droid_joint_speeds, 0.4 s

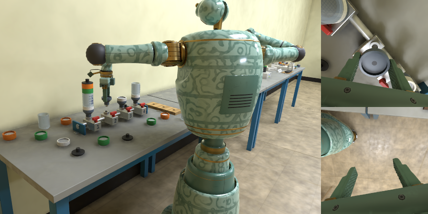R joints 99 93 -70 131 -126 134 123, 318 -400 318, 0 0 -100, 74 -68 0, 73. L joints 81 87 -85 110 -123 94 62, 390 466 153, 0 0 -100, 92 -39 0, 55. Torso joints 294. Base. Camera -957 714 542, 88 -38 -30, -38 -92 5

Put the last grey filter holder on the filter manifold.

[0.00, 0.00, 0.00, 0.00, 0.00, 0.00, 0.00, 0.34, -0.03, -0.02, -0.02, -0.03, 0.01, -0.06, 0.01, 0.55, 0.000, 0.000, 0.000, 0.000]
